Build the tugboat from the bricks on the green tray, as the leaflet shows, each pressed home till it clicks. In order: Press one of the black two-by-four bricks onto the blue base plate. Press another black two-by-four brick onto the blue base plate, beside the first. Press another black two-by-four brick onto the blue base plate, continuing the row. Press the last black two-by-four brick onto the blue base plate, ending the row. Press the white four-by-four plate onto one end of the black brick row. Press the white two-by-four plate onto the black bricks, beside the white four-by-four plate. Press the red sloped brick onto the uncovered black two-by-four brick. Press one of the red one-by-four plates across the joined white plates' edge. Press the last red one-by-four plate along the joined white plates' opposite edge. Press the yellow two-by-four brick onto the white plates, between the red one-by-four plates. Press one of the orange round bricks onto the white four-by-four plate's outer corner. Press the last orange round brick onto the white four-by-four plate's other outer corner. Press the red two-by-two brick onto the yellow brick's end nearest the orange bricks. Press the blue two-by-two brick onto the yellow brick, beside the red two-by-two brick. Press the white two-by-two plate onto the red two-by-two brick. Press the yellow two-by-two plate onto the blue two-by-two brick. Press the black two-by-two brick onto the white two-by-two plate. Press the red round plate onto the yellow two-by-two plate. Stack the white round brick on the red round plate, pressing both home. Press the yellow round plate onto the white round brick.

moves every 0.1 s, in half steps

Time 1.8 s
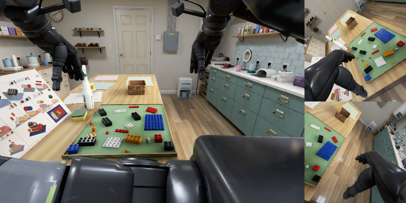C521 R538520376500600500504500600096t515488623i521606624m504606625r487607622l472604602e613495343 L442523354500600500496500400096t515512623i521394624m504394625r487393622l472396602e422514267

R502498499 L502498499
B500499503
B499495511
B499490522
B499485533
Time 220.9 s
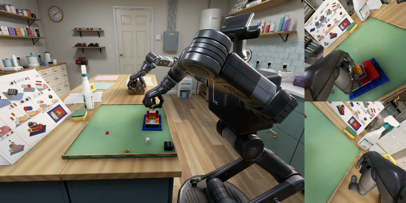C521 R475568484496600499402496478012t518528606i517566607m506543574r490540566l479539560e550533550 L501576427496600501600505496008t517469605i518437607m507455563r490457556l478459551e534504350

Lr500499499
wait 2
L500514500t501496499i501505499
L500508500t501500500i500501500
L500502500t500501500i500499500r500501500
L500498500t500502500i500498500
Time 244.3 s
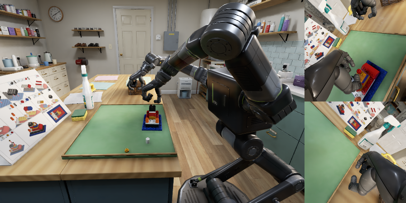C521 R474568484496600499402496478012t518528606i517566607m506543574r490540566l479539560e550533550 L501569429501600500590499456012t518473606i517434608m506457574r490460566l479461559e545492348

L529510489500464500500e502492519
L524514491500470500500e500494518
L513512494
L504512499
L502512499
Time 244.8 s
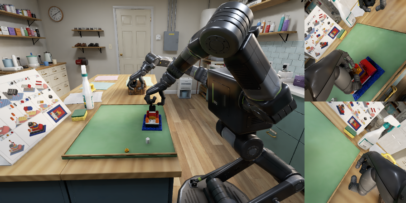C521 R474568484496600499402496479012t518528606i517566607m506543574r490540566l479539560e550533550 L504572428501600500596499472012t518473606i517434607m506457574r490460566l479461559e545490350

L502510499
L503512497
L503512497
Li500499502
hold
Li500498503
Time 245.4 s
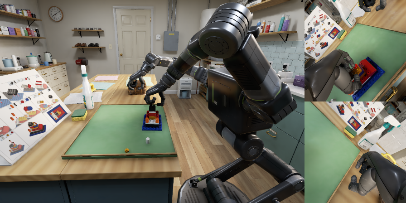C521 R474568484496600499402496478012t518528606i517566607m506543574r490540566l479539560e550533550 L504573428500600500596500472012t518473606i518435606m506457574r490460566l479461559e544491351

Li499498504
hold
L506506498i499497505
L505502496
L505496496i499497504
L503488495
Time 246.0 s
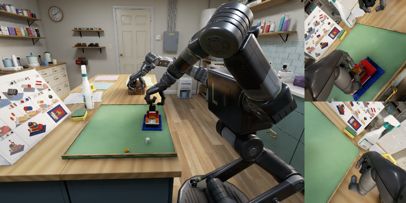C521 R474568484496600499402496479012t518528606i517566607m506543574r490540566l479539560e550533550 L504572428501600500596499472012t518473606i517434609m506457574r490460566l479461559e545491350

L502480493
L500470487
L497468468500504500500i501501498
L493470444501506502500i501502497e523500440
L488488414501510502500e528514415
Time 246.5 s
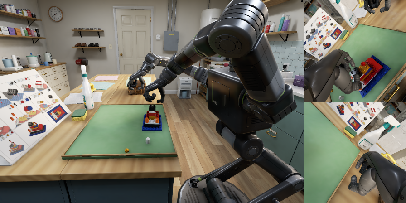C521 R474568484496600499402496478012t518528606i517566607m506543574r490540566l479539560e550533550 L503566421501600500595499469012t518473606i518434608m506457574r490460566l479461559e548490343

L483504392501512504500e531528396
L479524377501514504500e532548382
L479534374501514504500e538558383
L482546380501514504500e538566396
L485548393501514504500
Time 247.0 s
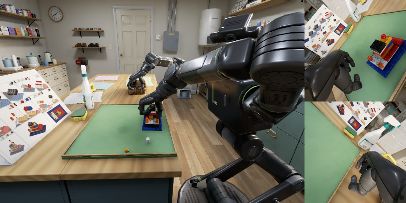C521 R474568484496600499402496478012t518528606i517566607m506543574r490540566l479539560e550533550 L498573392497600501591503458012t518473606i518434608m506457574r490460566l479461559e558502316

L488546416501510502500e527572426
L490542438501506502500e520566442
L494536461501504502500e510544468
L498526478e504522486
L501514492
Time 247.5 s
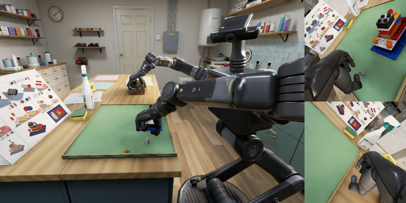C521 R474568484496600499402496479012t518528606i517566607m506543574r490540566l479539560e550533550 L496583380496600503588505453012t518473606i518434608m506457574r490460566l479461559e562515304

hold
L503500500
hold
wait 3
L501498502
hold
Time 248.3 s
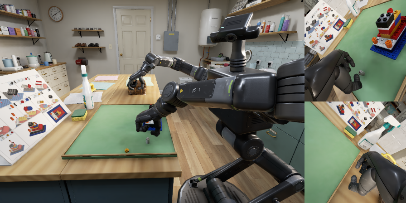C521 R474568484496600499402496478012t518528606i517566607m506543574r490540566l479539560e550533550 L496583380496600503588505454012t518473606i518434608m506457574r490460566l479461559e562515304

L500498500
hold
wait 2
L503514500
L501528502
L501536502
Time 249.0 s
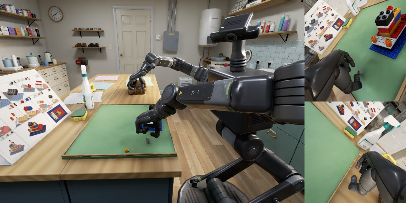C521 R474568484496600499402496478012t518528606i517566607m506543574r490540566l479539560e550533550 L496586381496600503588505454012t518473606i518434608m506457574r490460566l479461559e561516304

L500532500
L502526499
L502516499
L502506499e497512497
Le497510500
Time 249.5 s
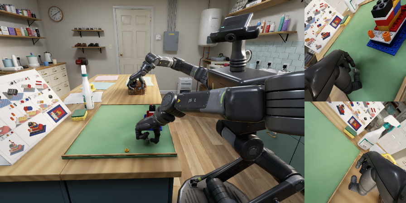C521 R474568484496600499402496478012t518528606i517566607m506543574r490540566l479539560e550533550 L496592381496600503588505454012t518473606i518434608m506457574r490460566l479461559e559520304

hold
hold
hold
L503500497t500495500i500505500
hold
Li500505500
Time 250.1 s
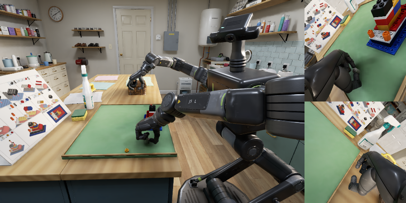C521 R474568484496600499402496478012t518528606i517566607m506543574r490540566l479539560e550533550 L496592380496600503588505454006t518469606i518438608m506457574r490460566l479461559e559520304

Li501505500
L502498499t500498500i501505500
Lt500501500i500502499
L502500499t501496497i501505496m500500498r500499498l500500499
L502502499t501491495i502509494m500500497r500500497l501500497
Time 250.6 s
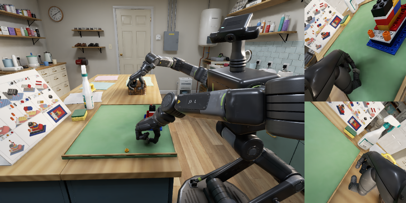C521 R474568484496600499402496479012t518528606i517566607m506543574r490540566l479539560e550533550 L496592380496600503588505454004t518468605i518441607m506457573r490460565l478461559e559520304

Lt501490495i502509495m500500497r500500497
Lt501489496i502511495m500500497r500500497l501499497
Lm500500497r500500497
Li501512494m500500497r500500497l500500498
Lm500500497r500500497l500500498
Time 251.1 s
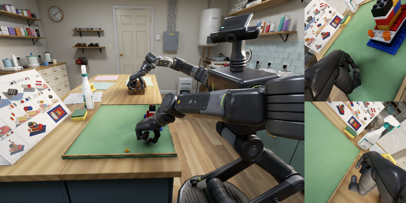C521 R474568484496600499402496478012t518528606i517566607m506543574r490540566l479539560e550533550 L496592380496600503588505454003t518467606i518441608m506457568r490460560l479460554e559520304

L503494500
L504482505t501490495m500500497r500499497l500499498
L506466513500496500500
L507452528500492500500
L513440547500488500500m500499498r500499499l500499499
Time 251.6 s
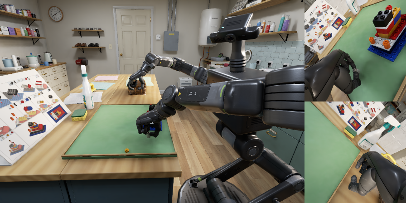C521 R474568484496600499402496478012t518528606i517566607m506543574r490540566l479539560e550533550 L497585384496600503590505457003t518467606i518441608m506457565r490459557l478459552e559518305

L515428565500484500500e475442552
L518422581499478498500e467428574
L518420594499474498500m500499499r500498499e464422592
L523424606500472500500e466422606
L523430613500470500500e469424622
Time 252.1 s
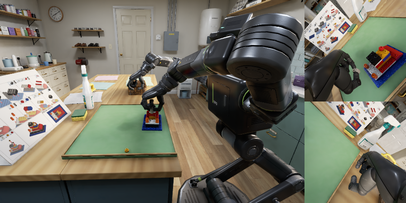C521 R474568484496600499402496479012t518528606i517566607m506543574r490540566l479539560e550533550 L500567406496600501597504476004t518467606i518441608m506455563r490457556l478458551e551501323

L525446612500470500500e472436629
L524468607500472500500e476452628
L520496590500476500500e479472613
L514526561500482500500e479492587
L508538532501490502500
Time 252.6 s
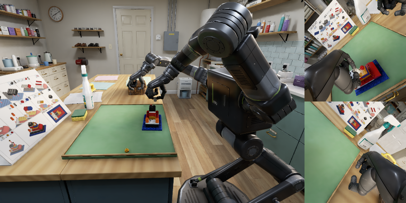C521 R474568484496600499402496479012t518528606i517566607m506543574r490540566l479539560e550533550 L504565428496600500600504496004t518467606i518441608m506455563r490457556l478458551e545491352

L505534512
L504522502
hold
L503500500
hold
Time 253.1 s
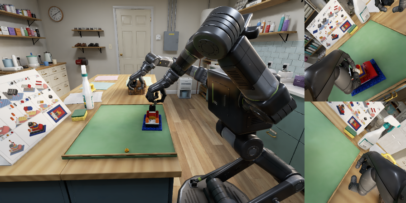C521 R474568484496600499402496478012t518528606i517566607m506543574r490540566l479539560e550533550 L505569429496600500600504497004t518467606i518441608m506455563r490457556l478458551e543492355

L502498499
hold
hold
L502498496
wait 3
L499504498
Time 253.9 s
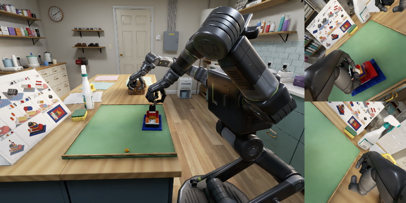C521 R474568484496600499402496479012t518528606i517566607m506543574r490540566l479539560e550533550 L504569429496600500600504497004t518467606i518441608m506455563r490457556l478458551e542492355

L497510500
L497512500
L498510501
L500506497
L501502494
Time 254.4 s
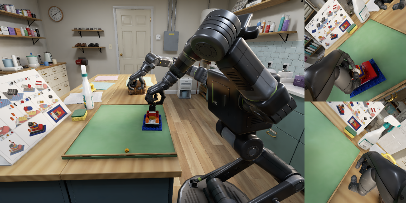C521 R474568484496600499402496479012t518528606i517566607m506543574r490540566l479539560e550533550 L503572430496600500600504497004t518467606i518441608m506455563r490457556l478458551e541493356

L500500497
L500500503
L499500498
L498500494
L499502496
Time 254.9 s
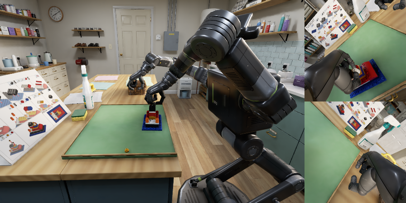C521 R474568484496600499402496478012t518528606i517566607m506543574r490540566l479539560e550533550 L503572429496600500600504497004t518467606i518441608m506455563r490457556l478458551e541494355

L498502501
L500502500
L503502497
L502504496
L503508497
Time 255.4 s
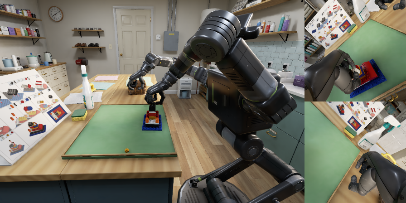C521 R474568484496600499402496478012t518528606i517566607m506543574r490540566l479539560e550533550 L503572429496600500600504497004t518467606i518441608m506455563r490457556l478458551e541494356

hold
hold
hold
R500500490500496500500
R498504478500490500500
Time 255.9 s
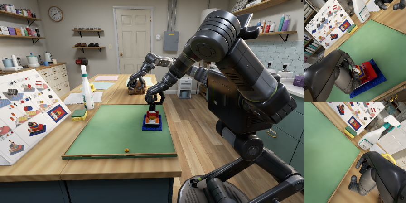C521 R474568484496600499403496478012t518528606i517566607m506543574r490540566l479539560e550533549 L503572430495600500600505497004t518467606i518441608m506455563r490457556l478458551e541494356

R493508464500482500500
R492512452502476499500 L502506496
R489518436502468499500
R487524425500462497500
R485524419500460497500e454492466
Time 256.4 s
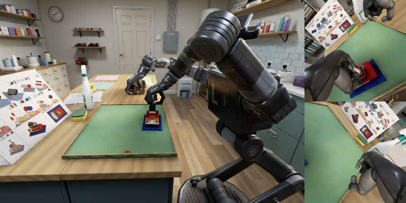C521 R472572471498600499410498456012t518528606i517566607m506543574r490540566l479539560e542533544 L503572430495600500600505497004t518467606i518441608m506455563r490457556l478458551e541494356

R486524421502462499500
R487518431502466499500
R491516445502474499500
R494510461500480500500
R498506473500488500500
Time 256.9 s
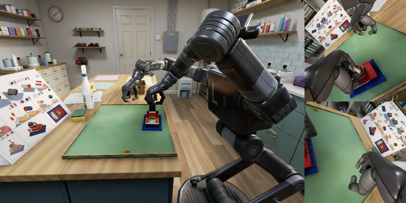C521 R469578456500600500425500434012t518528606i517566607m506543574r490540566l479539560e532532536 L503572430495600500600505497004t518467606i518441608m506455563r490457556l478458551e541494356

R500500487500494500500
R501498494
hold
hold
L502504496
